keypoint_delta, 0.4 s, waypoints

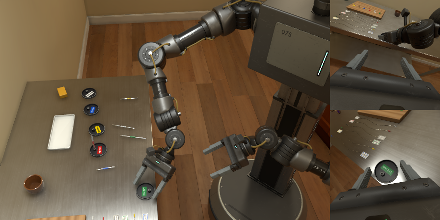R -77 1060 653, -51 60 -61, -76 0 64, 81. L 151 961 692, -86 49 -15, -17 0 99, 92. Camera 1961, 0 71 70, 100 1 0

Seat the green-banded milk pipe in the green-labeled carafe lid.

R503493503497501499494501509 L500500500
